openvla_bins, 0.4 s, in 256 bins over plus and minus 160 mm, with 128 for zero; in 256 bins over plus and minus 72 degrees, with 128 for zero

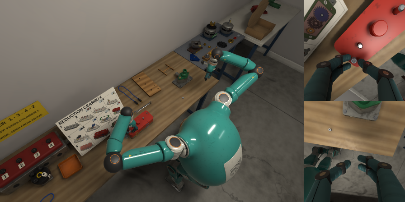R 428 -182 1368, -3 59 81, 56 -66 50, 16, tips 0 -17 145, 12 16 147, -12 16 146. L -149 206 1217, -1 59 81, 100 6 -3, 16, tips 0 17 145, 12 -16 146, -12 -15 146. Base. Camera 1195, 2 -59 -81

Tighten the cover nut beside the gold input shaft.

128 128 128 128 128 128 32 128 128 128 128 128 128 128 128 128 127 127 129 129 75 55 31 128 128 128 128 128 128 128 128 128 128 128 128
